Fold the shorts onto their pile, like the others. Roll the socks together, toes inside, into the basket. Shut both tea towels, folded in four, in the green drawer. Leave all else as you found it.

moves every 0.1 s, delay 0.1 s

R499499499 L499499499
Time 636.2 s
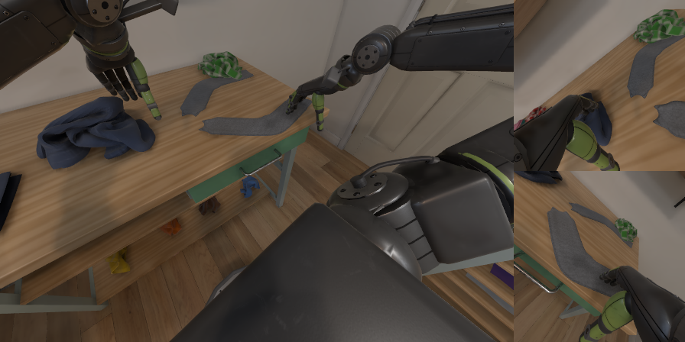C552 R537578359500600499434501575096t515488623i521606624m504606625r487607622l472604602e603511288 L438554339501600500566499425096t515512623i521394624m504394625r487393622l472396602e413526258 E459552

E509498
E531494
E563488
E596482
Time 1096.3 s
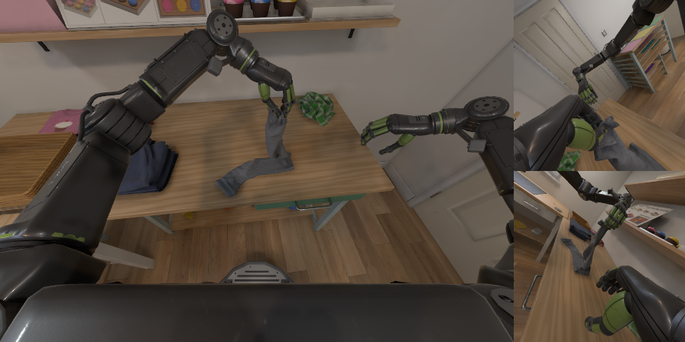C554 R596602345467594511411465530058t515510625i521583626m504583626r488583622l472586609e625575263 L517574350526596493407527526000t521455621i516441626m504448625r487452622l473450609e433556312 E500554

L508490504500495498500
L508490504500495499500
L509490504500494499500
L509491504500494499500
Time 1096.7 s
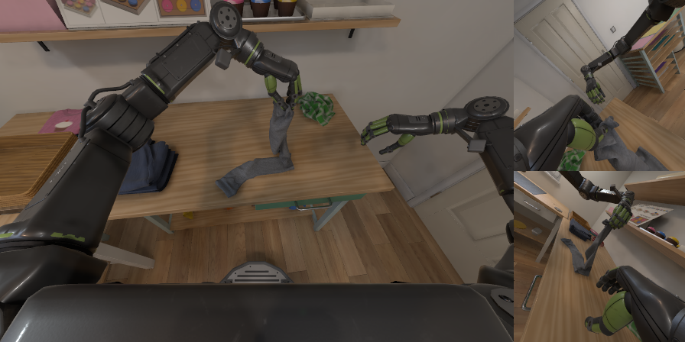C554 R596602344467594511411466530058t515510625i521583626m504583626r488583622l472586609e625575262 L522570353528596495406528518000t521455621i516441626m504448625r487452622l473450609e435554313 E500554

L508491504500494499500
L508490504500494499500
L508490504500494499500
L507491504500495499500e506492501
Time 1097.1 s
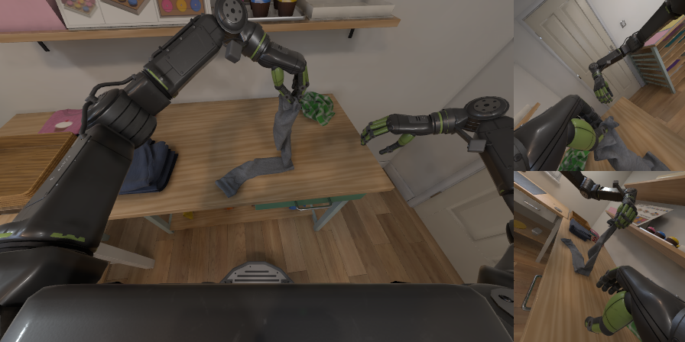C554 R596602344467594511411466530058t515510625i521583626m504583626r488583622l472586609e625575262 L527566355530595497405530508000t520455621i516441626m504448625r487452622l473450609e438551313 E500554

L500496504500496499500e501496501
L492501505501497499500e496501500
L487505505500498500500e495503500
R498497498500500500500 L488503505500498500500
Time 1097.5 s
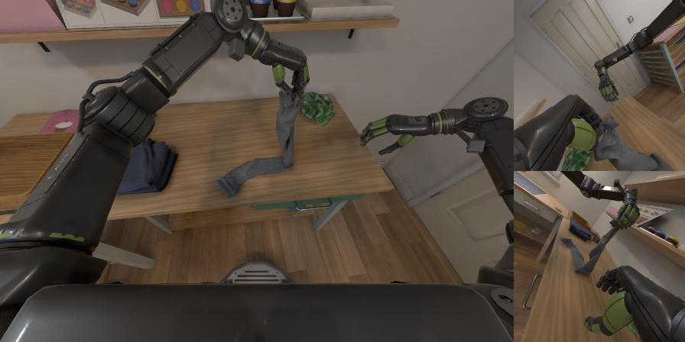C554 R596603345467594511411465530058t515510625i521583626m504583626r488583622l472586609e625575262 L525566358531595499405531504000t520455621i516441626m504448625r487452622l473450609e437551313 E500554

R499498498 L489503505
L489504505500498500500
L489504505500498500500
L488504505500498500500
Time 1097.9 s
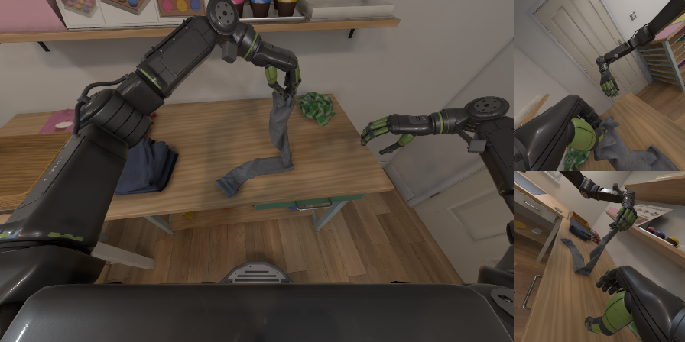C554 R596602344467594511411465530058t515510625i521583626m504583626r488583622l472586609e625575262 L521568361530595499405531501000t520455621i516441626m504448625r487452622l473450609e434552313 E500554

L488504506500498500500
L488504506500498500500
L489504505500498500500
L489504504
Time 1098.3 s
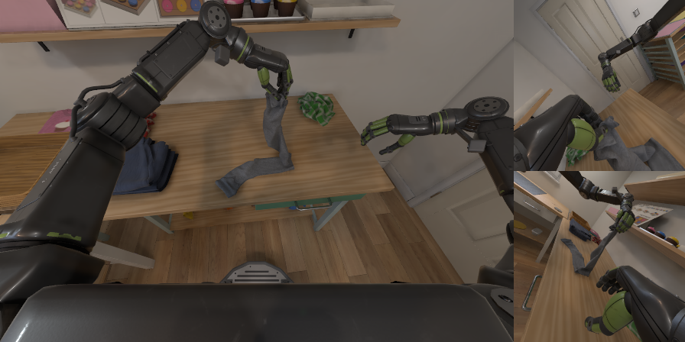C554 R596602344467594510411465530058t515510625i521583626m504583626r488583622l472586609e625575262 L516570364531595500405531498000t520455621i516441626m504448625r487452622l473450609e432554312 E500554

L489505504501499500500
L488506504
L488507503
L489507503500500501500
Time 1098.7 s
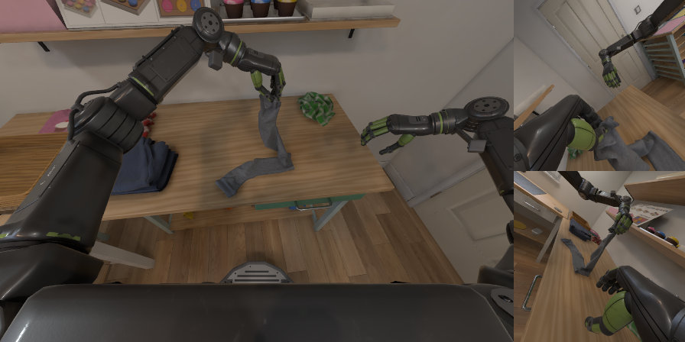C554 R596602344467594510411465530058t515510625i521583626m504583626r488583622l472586609e625575262 L512574366530595501405530498000t520455621i516441626m504448625r487452622l473450609e429555312 E500554

L489507503
L489507503
L488508503
L488507503500500501500
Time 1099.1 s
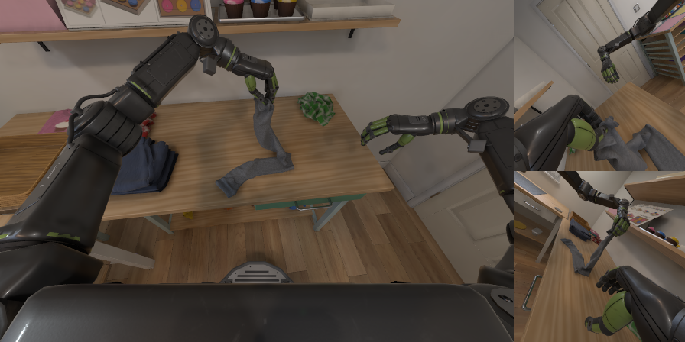C554 R596602344467594510411465530058t515510625i521583626m504583626r488583622l472586609e625575262 L508577368530596501404530497000t520455621i516441626m504448625r487452622l473450609e428557311 E500554

L489507503
L489507503
L489508503
L489508503
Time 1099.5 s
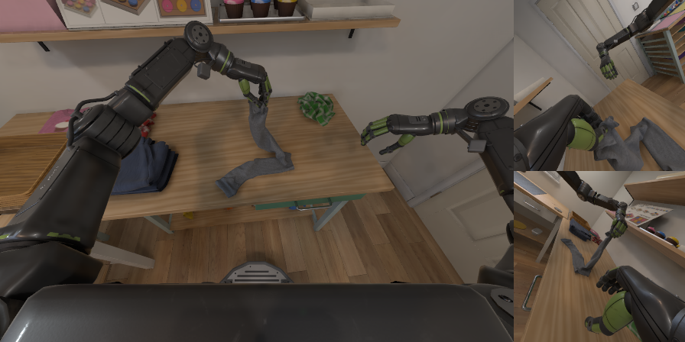C554 R596602344467594511411465530058t515510625i521583626m504583626r488583622l472586609e625575262 L503581370529596501404529497000t520455621i516441626m504448625r487452622l473450609e427559311 E500554

L488507503500500501500
L488507503
L488507503e499499500
L489507502
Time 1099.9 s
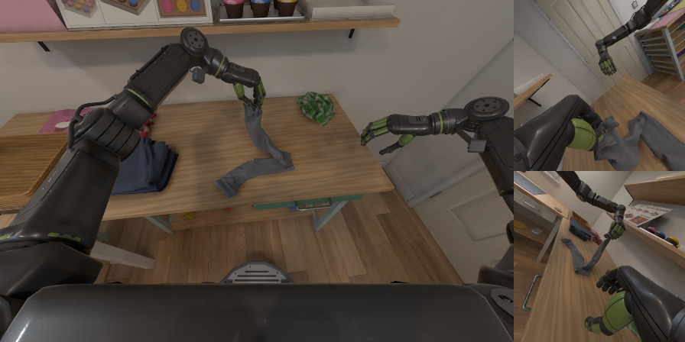C554 R596602344467594511411465530058t515510625i521583626m504583626r488583622l472586609e625575262 L499584372528596501404528498000t520455621i516441626m504448625r487452622l473450609e426560311 E500554

L493504501
hold
L500499498500500501500
hold
